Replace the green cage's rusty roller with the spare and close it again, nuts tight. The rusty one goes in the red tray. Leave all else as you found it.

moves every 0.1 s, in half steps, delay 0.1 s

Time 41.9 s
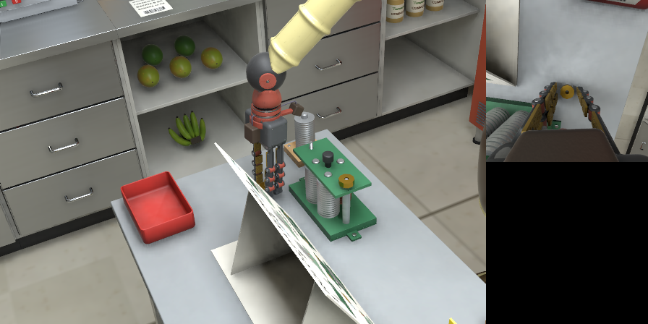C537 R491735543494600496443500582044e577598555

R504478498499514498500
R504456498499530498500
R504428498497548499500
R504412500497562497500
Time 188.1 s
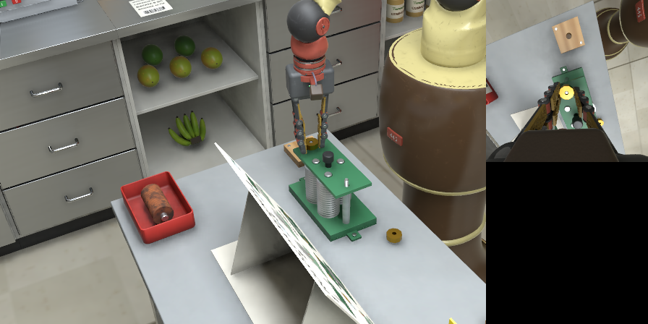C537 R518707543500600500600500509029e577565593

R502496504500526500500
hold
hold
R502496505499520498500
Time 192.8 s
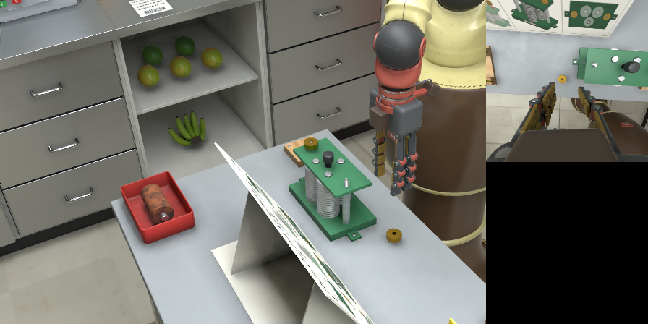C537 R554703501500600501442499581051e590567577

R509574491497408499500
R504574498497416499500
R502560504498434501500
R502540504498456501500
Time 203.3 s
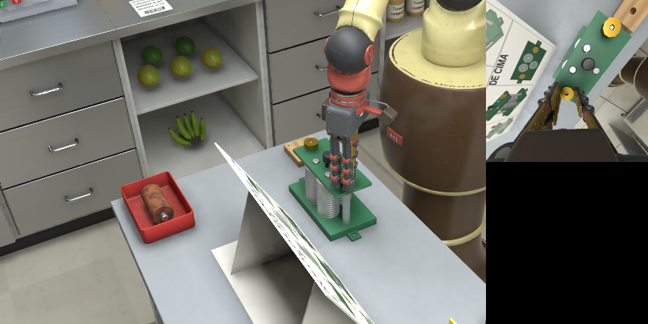C537 R533706510500600501560500580029e580570577

R503500501497612499500
R503500501497612499500
R503500501497612499500
R501500502497604499510
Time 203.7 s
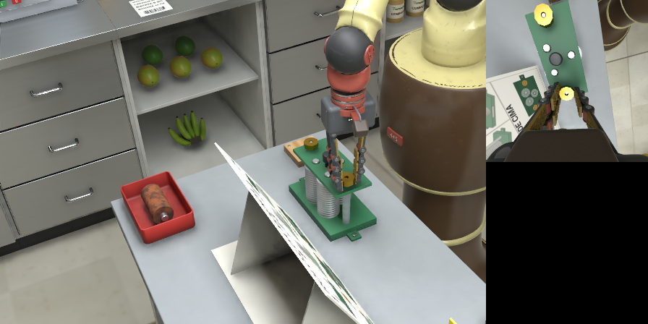C537 R533706510500600500600500509029e580570577

R501500502499562498509
hold
hold
R502496504498490501500
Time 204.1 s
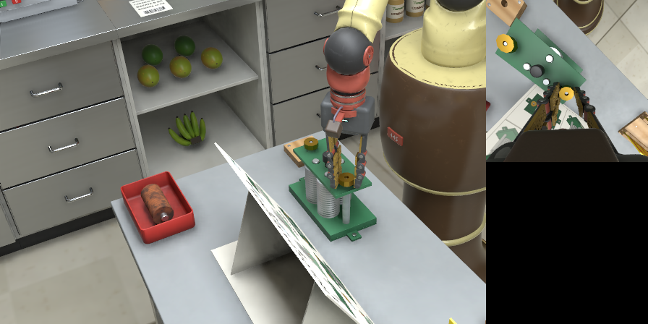C537 R533707509501600500593500462034e579571576

R502494505498452501500
R502494505501412502500
R502496504501394502500
R501496502500390500500
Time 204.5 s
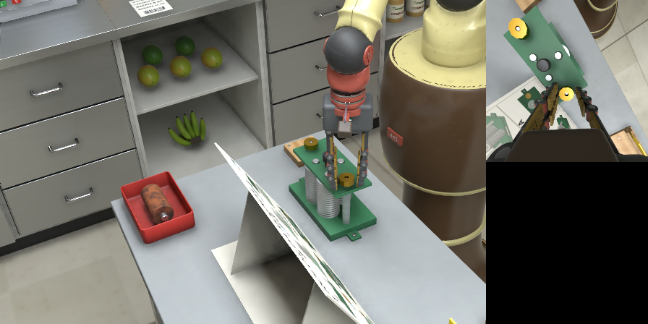C537 R533707510500600500600500496038e580570577

R501496502500392500500
R501494502500392500500
R502494504500392500500
R502494504498392501500
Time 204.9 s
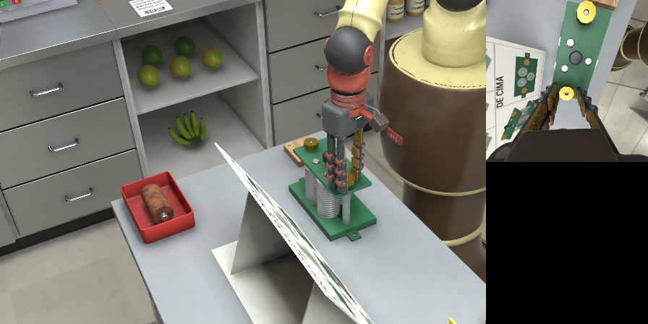C537 R533707509500600500570500571038e580570577

R502496504499390503500
R499496503501390502500
R501496502501392502500
R501496502500392500500
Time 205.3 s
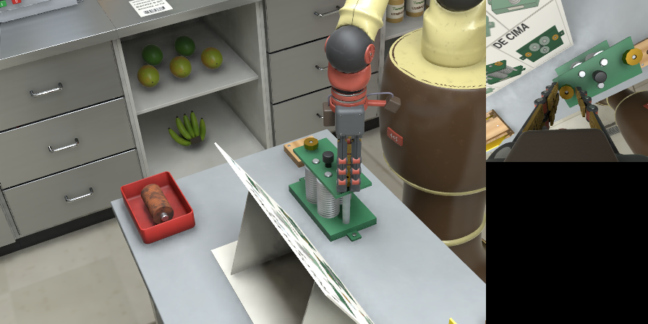C537 R533706510500600500495500600038e580570577

R502494504500392500500
R500494504501392502500
R500496504501392502500
R501496502501392502500
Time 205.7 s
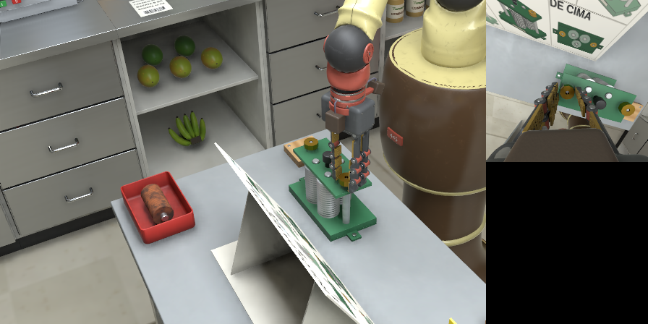C537 R533706510500600500423500564038e580570577

R501496502500392500500
R501494502500390500500
R502496504501390502500
R502496504499392503500
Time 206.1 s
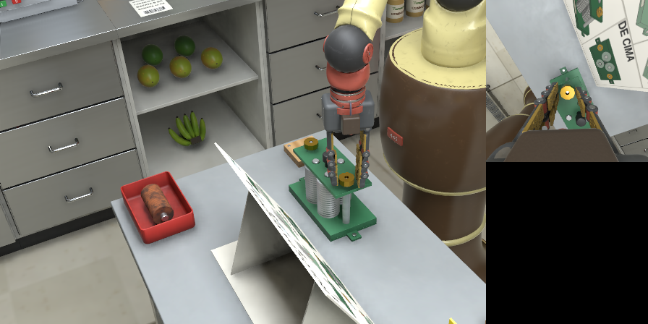C537 R533706510501600500401501486038e580570577

R502496504500392500500
R501494502500392500500
R501494502501392502500
R501496502499398503482
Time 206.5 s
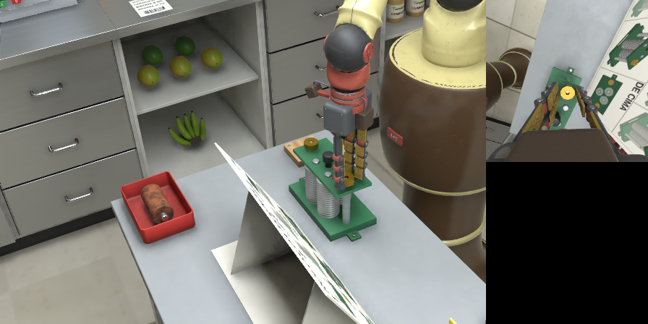C537 R533705510501600500443500418038e580570577

R502496504500434500500
R502496504500472500500
hold
hold
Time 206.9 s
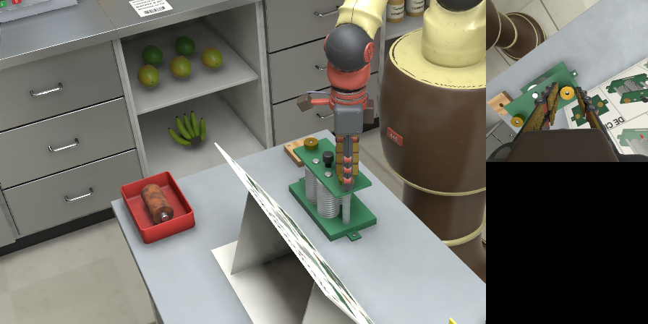C537 R533705510500600500491500400036e580570577

hold
hold
hold
hold
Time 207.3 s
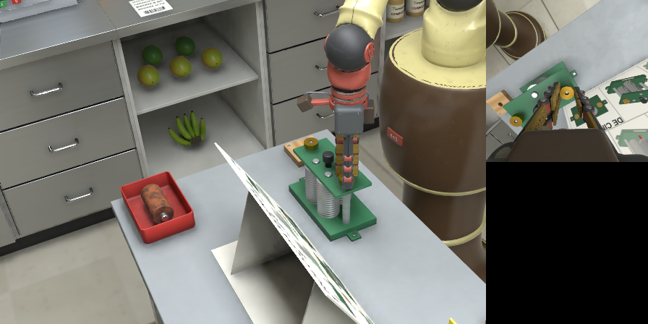C537 R533705509500600500491500400029e580570577

hold
hold
R501496506
hold
hold
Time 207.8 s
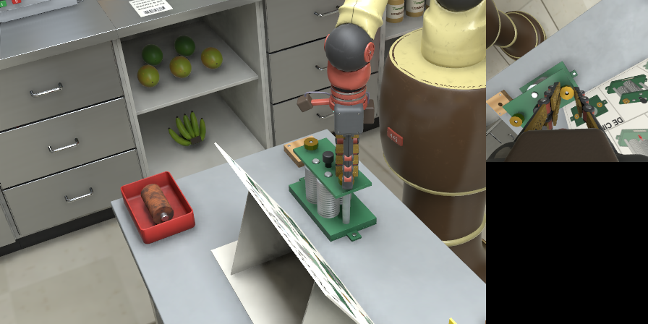C537 R533705509500600500491500400029e580570578

R502496505500542500500
R502496505499586498500
R502496505499602498500
R502496505499602498500
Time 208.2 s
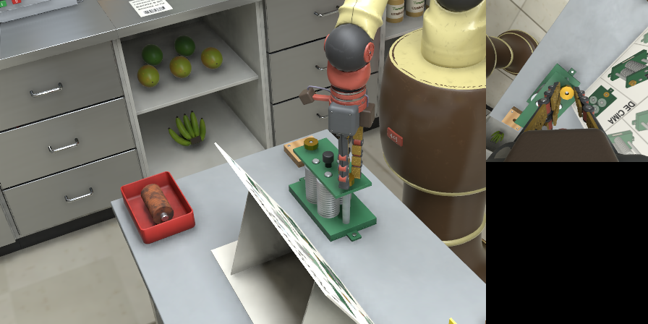C537 R533705509500600500452500412029e580570578

R502496505500602500500
R502496505499604498500
R503496507499604498500
R503496507501602497500
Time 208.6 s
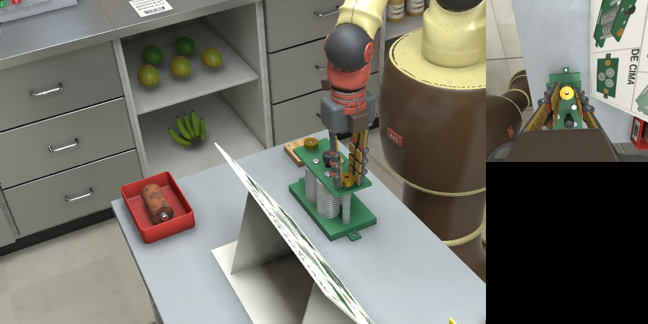C537 R533705509500600499404499471029e580570578

R503496507501602497500
R503496507501604497500
R505496507499604498500
R505496507498602496500
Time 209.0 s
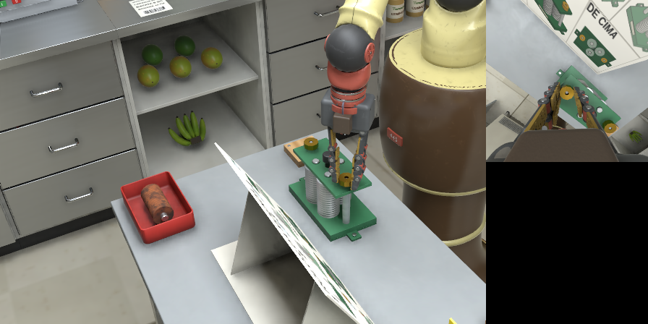C537 R532705509499600500411499546029e580570578

R505496507498602496500
R505496507498604496500
R505496507498604496500
R506496504498602496500
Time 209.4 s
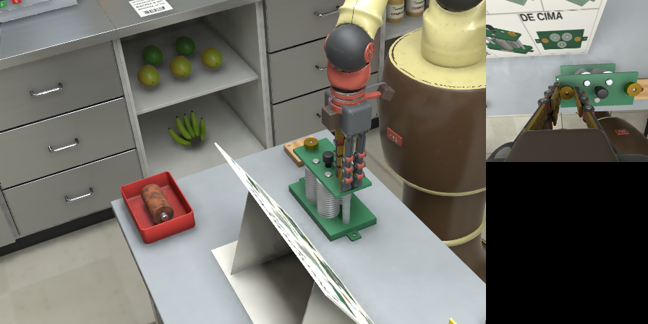C537 R532705509499600500468500595029e581569578

R506496504499602498500
R506496504499604498500
R506496504499604498500
R506496504497602499500
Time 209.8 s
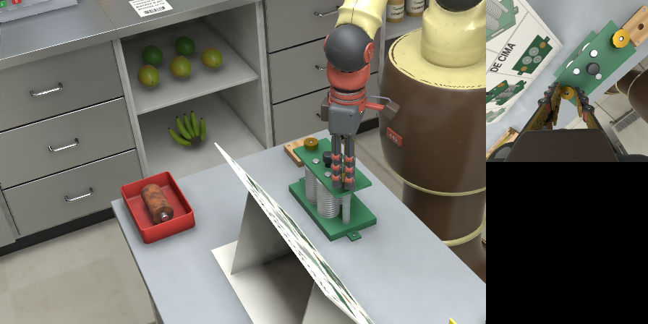C537 R532705510499600500544500590029e580570578

R505496502497602499500
R505496502497604499500
R505496502499604498500
R503496503499602498500
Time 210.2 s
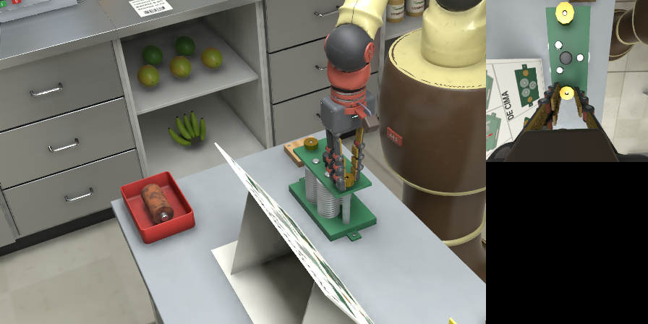C537 R533705510499600500594500534029e580570578

R503496503497602499500
R503496501497596499510
R503496501499558498509
hold
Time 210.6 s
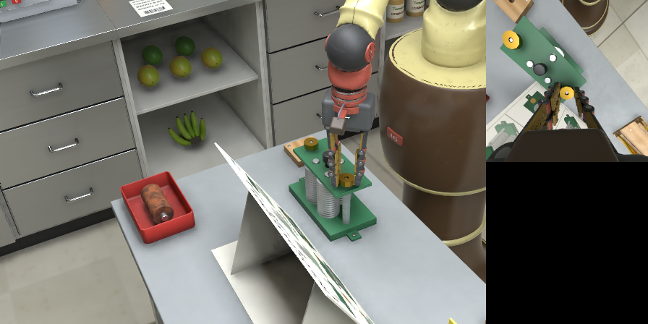C537 R533706510499600500594501465029e581570578

R501496502499500498500
R501496502499490498500
R501496502499452498500
R501496502500412500500
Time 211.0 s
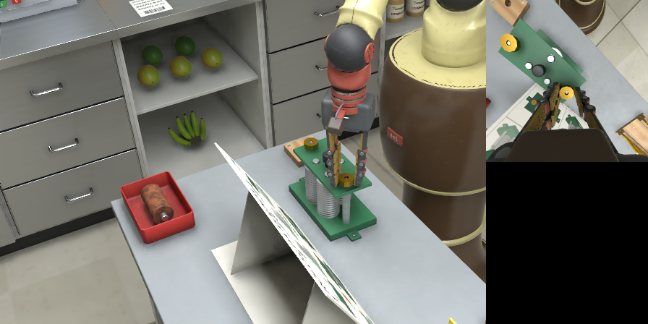C537 R533705510500600500595500470036e580570577

R502498504498394501500
R502496504498392501500
R502496504501392502500
R501496502501390502500
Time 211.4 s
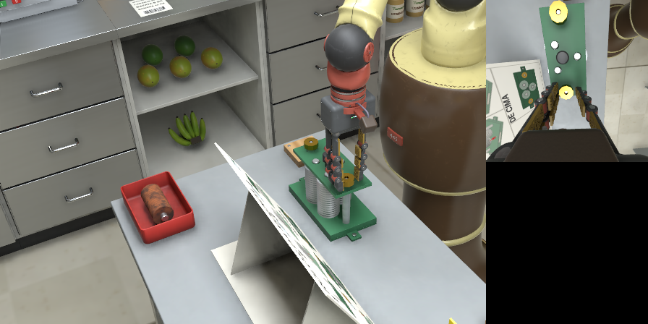C537 R533705510500600500589500546038e580570578

R501498502500390500500
R500498504500392500500
R500496504501392502500
R502496504501392502500
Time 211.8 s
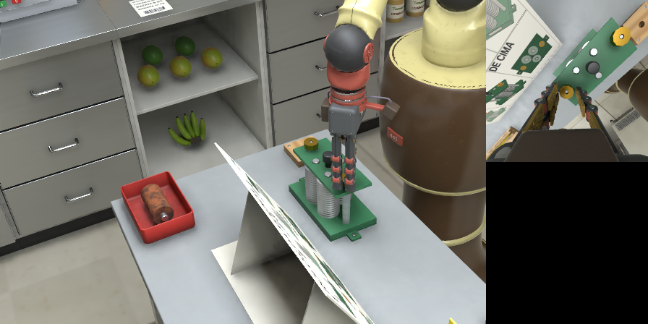C537 R533706510500600500535500593038e580570578

R503496501500392500500
R501498502500392500500
R499498503501392502500
R500496504501390502500
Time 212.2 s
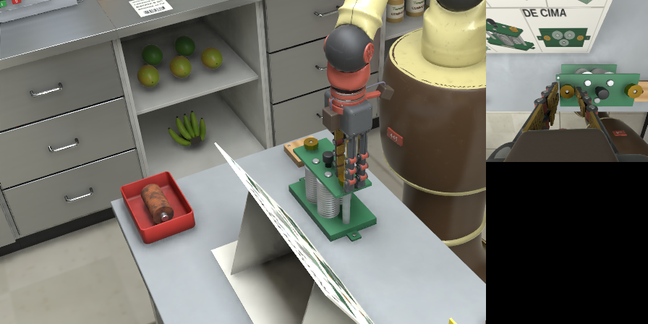C537 R533706510500600500455500590038e580570577

R502496504500390500500
R502496504500392500500
R501498502501392502500
R501496502499392503500
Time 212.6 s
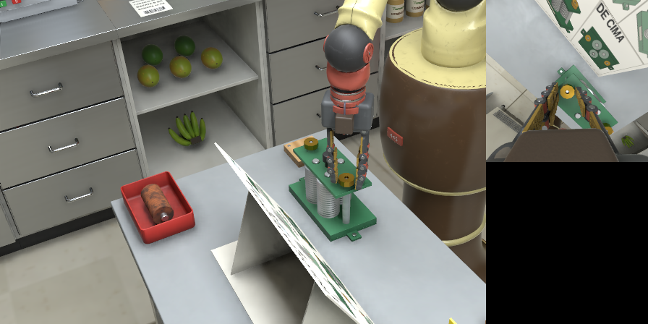C537 R533706510500600500402500517038e580570577

R502496504500392500500
R502496504500392500500
R501498502500392500500
R501498502501392502500
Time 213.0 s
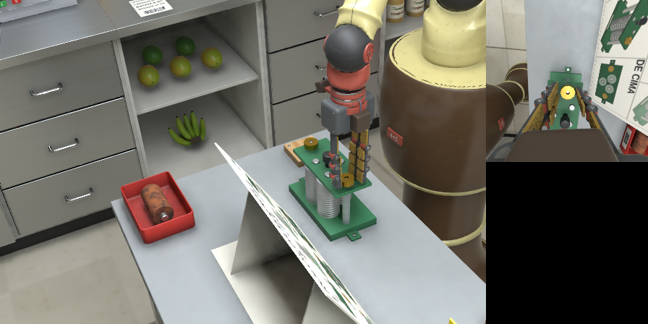C537 R533706510500600500420500439038e580570577

R501496502499390503500
R502496504498398501482
R502496504500434500500
R502496504500472500500
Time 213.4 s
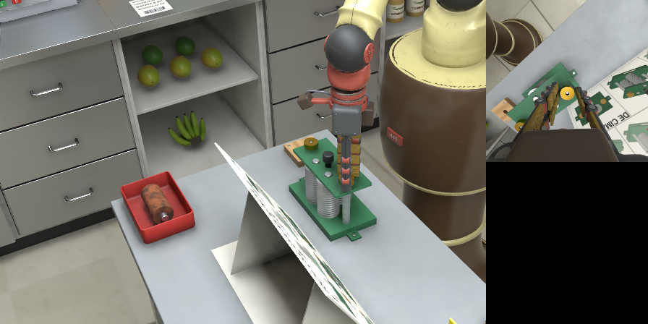C537 R533706510500600500485500401038e580570578

hold
hold
hold
hold
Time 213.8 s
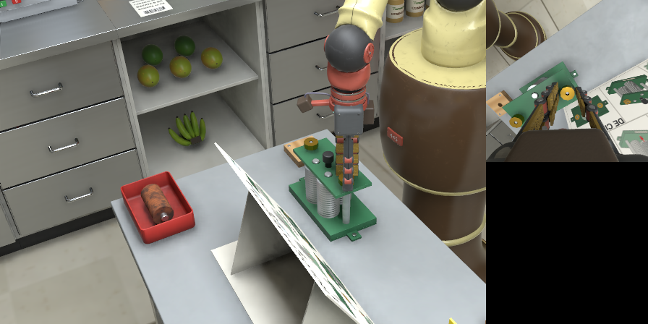C537 R533706510500600500491500400038e580570577

hold
R500498504
hold
hold
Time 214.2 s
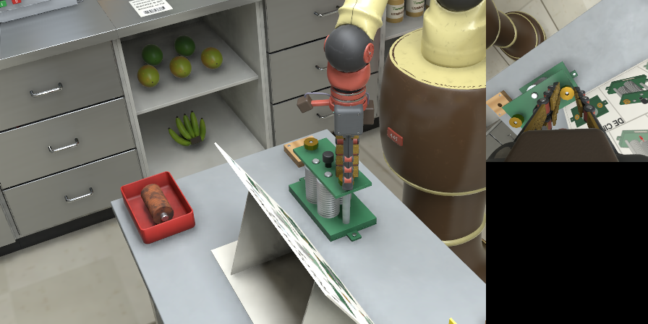C537 R533706509500600500491500400031e580570578

R500498504500542500500
R500498504500586500500
R500498504500602500500
R501498506499602498500
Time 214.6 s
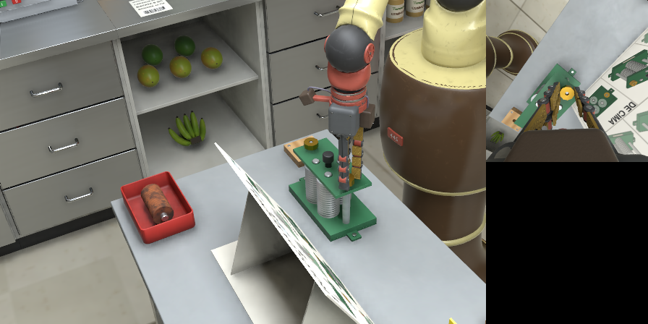C537 R533706509500600500452500412030e580570577

R501498506499602498500
R502498505500604500500
R502498505502604499500
R502498505499602498500
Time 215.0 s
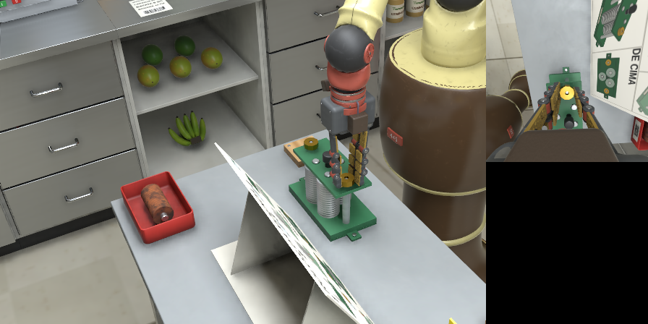C537 R533706509500600499408500461029e580570578

R502498505499602498500
R502498505501604497500
R502498505501604497500
R504498505499602498500
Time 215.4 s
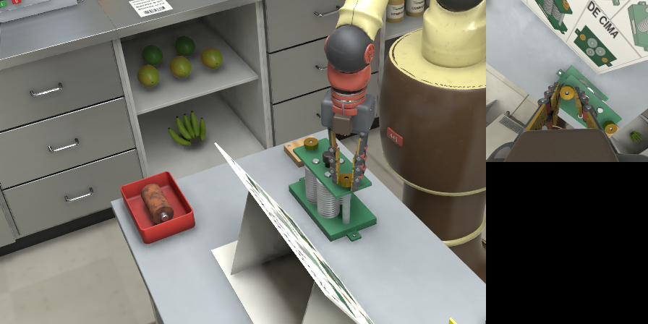C537 R533706509499600500411500546029e580570577

R504498505499602498500
R504498505498604496500
R504498505498604496500
R504498505498602496500
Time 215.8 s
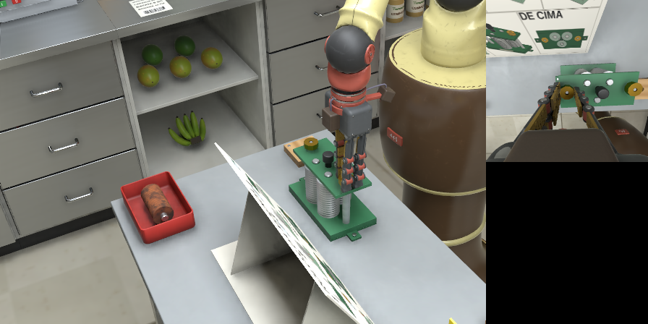C537 R532706509499600500468499595029e580570577

R504498505497602499500
R504498505497604499500
R504498505497604499500
R504498505497602499500
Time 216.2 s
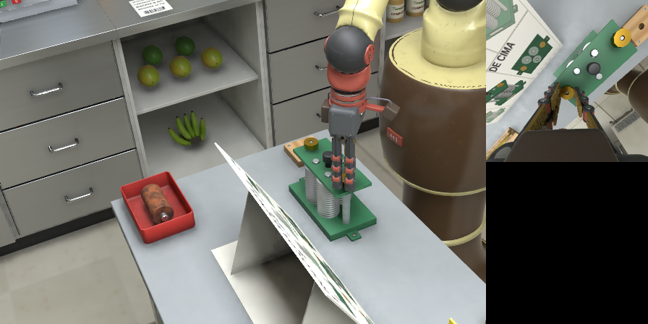C537 R532706510500600501544500590029e580570577

R504498505497602499500
R504498505497604499500
R504498505497604499500
R503498503497602499500
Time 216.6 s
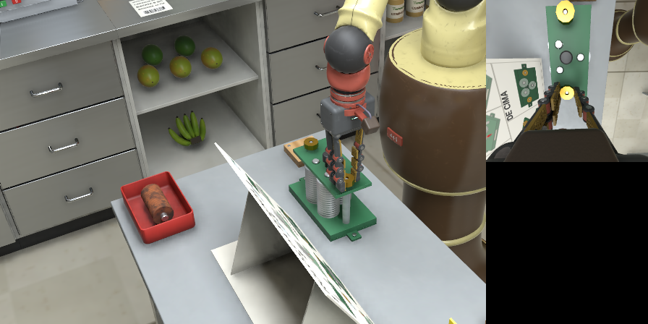C537 R533706510500600500594500534029e580570577

R503498503499602498500
R503498503499596498510
R503498503499560498509
hold
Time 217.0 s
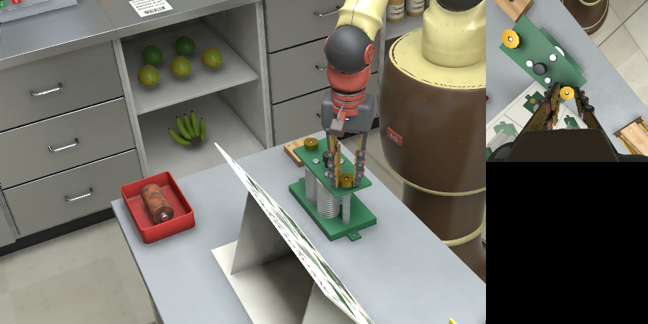C537 R533706510500600500594500465029e580570577

R503498503499500498500
R503498503499488498500
R502496504500452500500
R499496503498412501500
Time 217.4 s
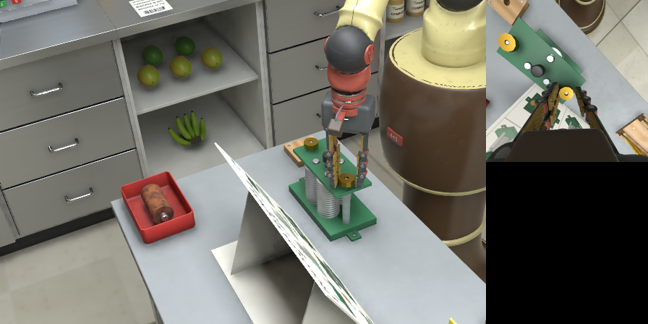C537 R533706510500600500595500470038e580570577

R501496502500394500500
R502496504500392500500
R501496502500392500500
R502496504501390502500
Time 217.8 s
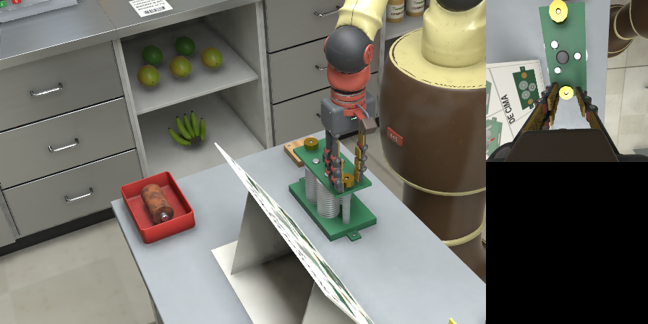C537 R533706510500600500589500546038e580570577

R502496504501390502500
R502496504500392500500
R499496503500392500500
R499496503500392500500
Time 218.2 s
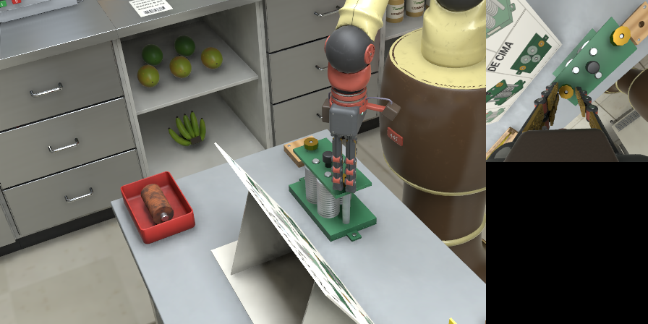C537 R533706510500600500526500597038e580570577

R501498502500392500500
R502498504500392500500
R502496504499392503500
R502496504499390503500
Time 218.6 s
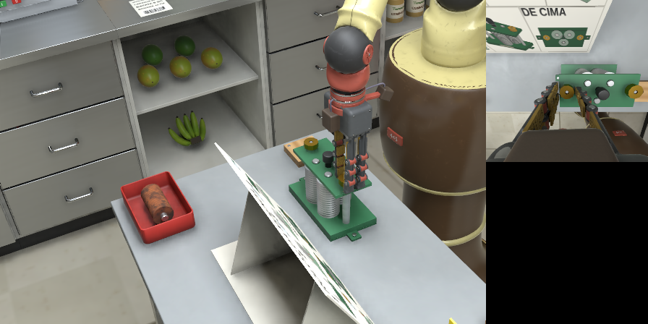C537 R533706510500600500446500584038e580570577

R502496504501390502500
R501496502500392500500
R501496502500392500500
R501496502501392502500
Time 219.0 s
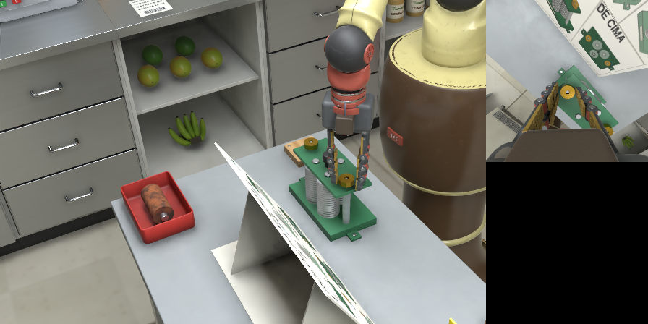C537 R533706510500600500402500517038e580570577

R501496502501392502500
R502496504500392500500
R502498504500392500500
R500498504499392503500
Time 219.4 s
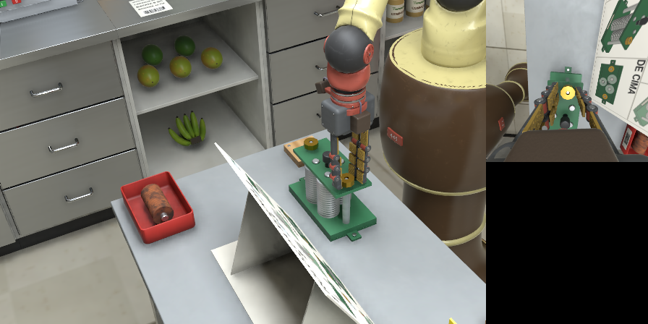C537 R533706510501600500420501439038e580570577

R501496502499390503500
R501494502500398500482
R501496502500434500500
R502498504500472500500
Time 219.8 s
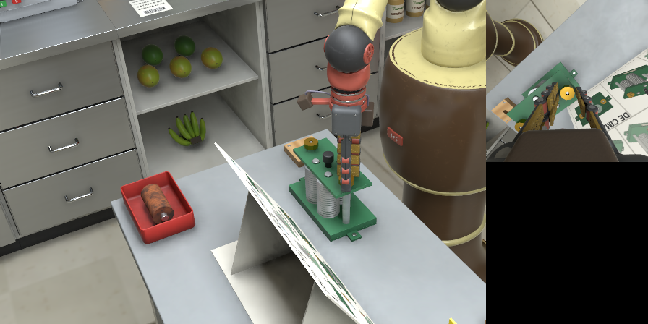C537 R533706510500600500485500401038e580570577

hold
hold
hold
hold
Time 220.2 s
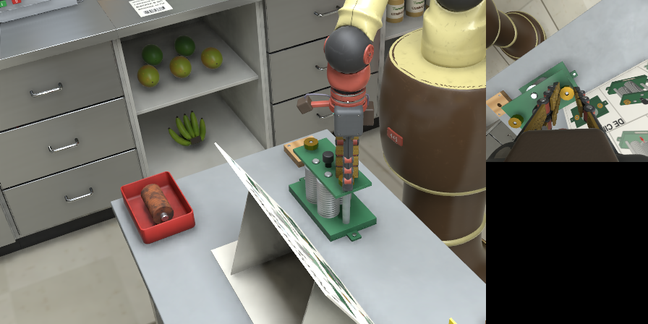C537 R533706509500600500491500400031e580570577

hold
R501496506500544500500
R501496506500586500500
R502496505500602500500
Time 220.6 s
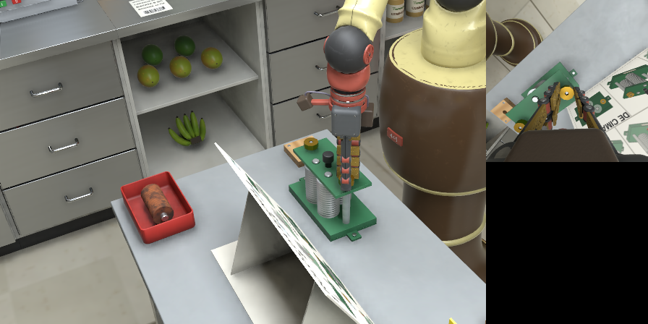C537 R533706509500600500470500405030e580570577

R502496505499604498500
R502496505499604498500
R503496507499602498500
R503496507499602498500
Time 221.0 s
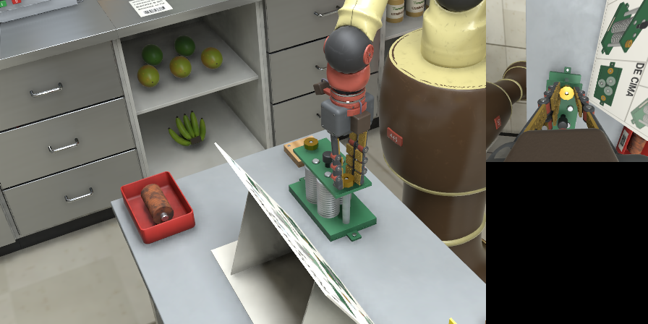C537 R532706509500600499412500453029e580570577

R505496507501604497500
R505496507501604497500
R504496505501604497500
R504496505499604498500
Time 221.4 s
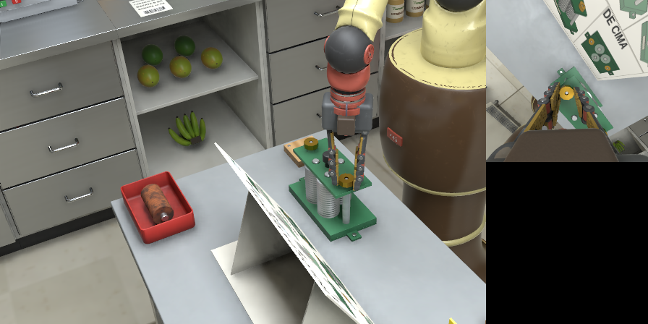C537 R532706509499600500404500527029e580570578

R504496505499604498500
R504496505498604496500
R504496505498602496500
R504496505498602496500
